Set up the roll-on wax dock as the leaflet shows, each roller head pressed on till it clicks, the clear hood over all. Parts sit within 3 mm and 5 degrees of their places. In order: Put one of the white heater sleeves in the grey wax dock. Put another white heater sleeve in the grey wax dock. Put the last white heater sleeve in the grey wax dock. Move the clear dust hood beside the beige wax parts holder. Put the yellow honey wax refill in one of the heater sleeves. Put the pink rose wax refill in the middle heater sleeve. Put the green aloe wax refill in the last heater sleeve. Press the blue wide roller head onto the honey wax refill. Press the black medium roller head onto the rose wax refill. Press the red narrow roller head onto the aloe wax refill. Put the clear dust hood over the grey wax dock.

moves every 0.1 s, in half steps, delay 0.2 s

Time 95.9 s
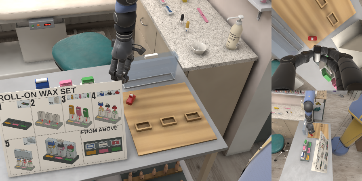C544 R488699476499600497463497407019t500480675i515521678m485521678e583572501

R379476487500454503500
R377480491500454503500
R379484493502456501500
R385492492502458501500e388504413
R396504494502462501500e398514414
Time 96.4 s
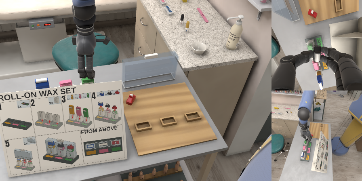C544 R455693474501600496506496400018t500480675i515521678m485521678e553568483

R436522497502478501500e434528442
R480538499503492503500e472536478
R503530500e493524496
Re497514500
hold
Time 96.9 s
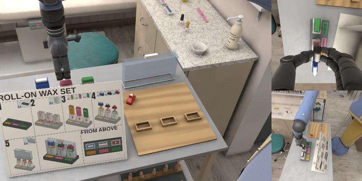C544 R436699473502600496528496404018t500480675i515521678m485521678e538572471

hold
hold
hold
hold
hold
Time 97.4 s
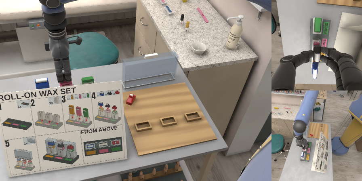C544 R437699473501600497528497404018t500480675i515521678m485521678e539572472

hold
hold
Rt500538479i500467484m500466484
R501498496
R503504497498500499500
R504516501496500499500
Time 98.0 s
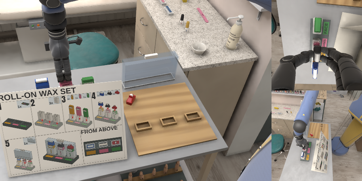C544 R437699473501600497528497404018t500480675i515521677m485521678e539572472

R503522503494500500500
R503522503
R501520498
R501520496500500500500
R501526496
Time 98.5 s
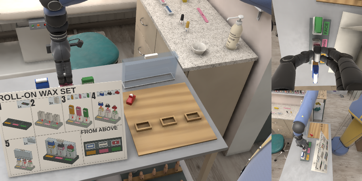C544 R437704474501600494528494404018t500480675i515521677m485521678e539577472

R501534496
R500534497t500539477i500468485m500467484
hold
R500518497
R500502497
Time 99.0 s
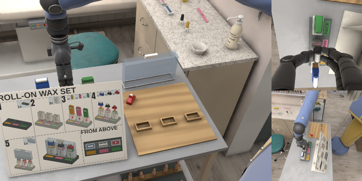C544 R437706474501600493528493404018t500481675i515522677m485522678e538579472

R501486496
R501476496
R503472497
R504478495
hold
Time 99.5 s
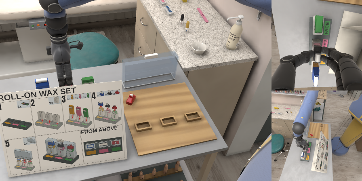C544 R437703474501600493528493404018t500481675i515522677m485522678e539576473

hold
hold
hold
hold
hold
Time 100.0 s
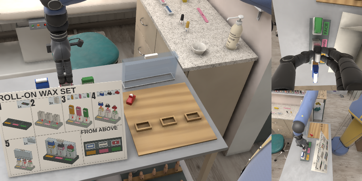C544 R437702474501600493528493404018t500481675i515522677m485522678e539576473

R500506497498502499500
R500518497497502500500
R500526497e489522491
R501522498t500529485i500474490m500474489
R501506496t500510496i500491497m500491497
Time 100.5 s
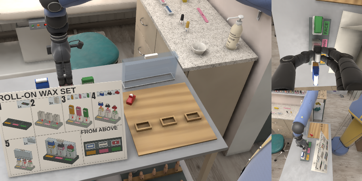C544 R437706474501600492527492404018t500481674i515522677m485522678e538578472

R501500496t500499500i500501500m500501500
R500500497t500498500i500502500m500502500
Rt500497500i500503500m500503500
hold
R503492497t500498500
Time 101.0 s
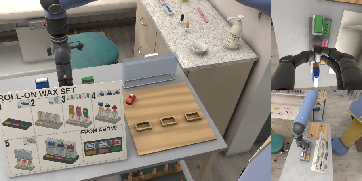C544 R437706474501600492527492404024t500478675i515525678m485525678e538578472

R503470497
R505448497t500499500i500501500m500501500
R527436497500490500500t500498501
R552440501501480498500t500496501i500501500m500502500
R587472504501468498500t500496501i500501500
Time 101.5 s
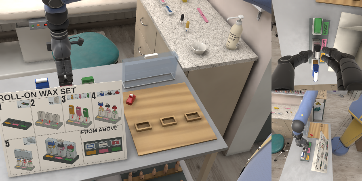C544 R441696474501600493532493406029t500476675i515527678m485527678e542572475

R610508505501458498500t500496501
R621526507501454498500e576478553
R622528506503454500500e576476547
R621526504502454501500
R619524503500454500500
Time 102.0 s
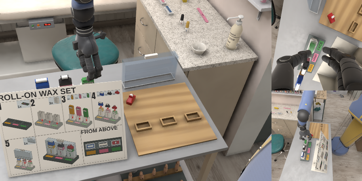C544 R468699476503600496563495423034t500471676i515527678m485528678e563561489

R621524504501454498500e586510548
R615530505501456498500e584526547
R597550505501462498500
R570564502500472500500
R537564497500486500500
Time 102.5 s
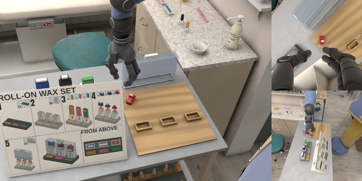C544 R500708478503600499589497455034t500471676i515527678m485528678e585563501

R513550498e499550507
R500526497e500538506
hold
hold
hold
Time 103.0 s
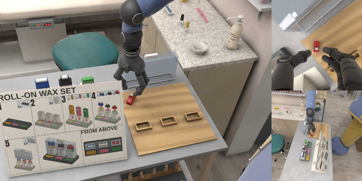C544 R504720478503600499592497460034t500471676i515527678m485528678e588571503

hold
R500498497
R501508498500498500500
R502528501500496500500
R503542503
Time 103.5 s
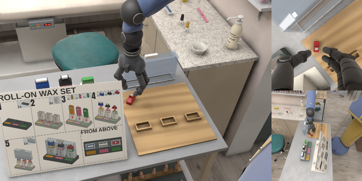C544 R505720478503600499592497461034t500471676i515527678m485528678e588572503

R503546500499498502500
R501544498
R500540497500500500500
R498526496t500508500i500492500m500492500
R500512497t500503499i500497499m500497499
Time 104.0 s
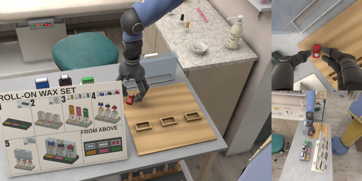C544 R505733479503600498593496462034t500471676i515527678m485528678e586580503

Rt500517494i500487496m500487496e507518504
Rt500504500i500496500m500495500
Rt500500501i500500501m500499500
Rt500515495i500488496m500488496
R500484497t500531484i500476489m500476489e506504502
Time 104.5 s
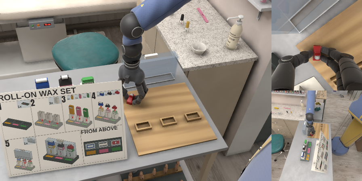C544 R505734479503600498593497462023t500477676i515522678m485522678e586583504

R500462497t500538477i500469485m500470486e516498506
R493434496500504500500t500537478
R480410496500512500500t500537479i500469486m500469486
R460396497500522500500
R439402497501534498500
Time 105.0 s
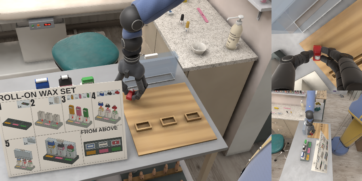C544 R503722479502600498591497459019t500480674i515521677m485521677e589578505

R418416497500544497500e449472477
R402432497498554499500e436482470
R395442496500560500500e424484463
R393448495501560498500e418492458
R396454494503558500500e420506457
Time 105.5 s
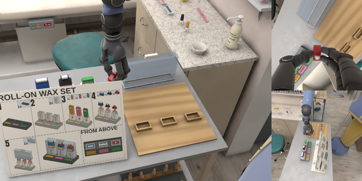C544 R477699479502600496560496420019t500480674i515521677m485521677e576570498

R403468495502554501500e429516460
R429492496502540501500
R466520497502520501500
R491530498
R501516498
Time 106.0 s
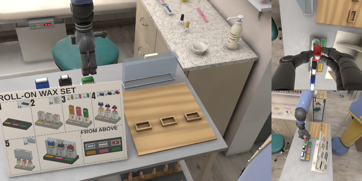C544 R459697479501600496529496404019t500480674i515521677m485521677e560573489

hold
hold
hold
R500510500496502499500
R500522503493504496500
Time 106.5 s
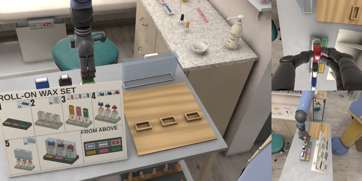C544 R459699479501600497529497404019t500480674i515521677m485521677e560574489

R500526503
R498522499498502499500
R501520496
R501522496
R501530496
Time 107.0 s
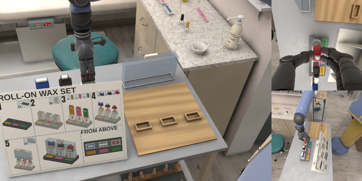C544 R459705480503600493526492404018t500480674i515521677m485521677e558579489

R501536496
R501534496
R501522496
R501506496
R501490496
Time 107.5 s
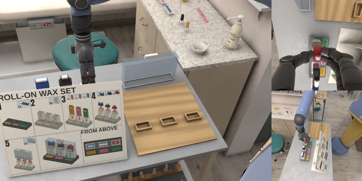C544 R459707480502600493526493404018t500481674i515522677m485522677e557581488

R501478496
R501468496
R503472497
hold
R501496496
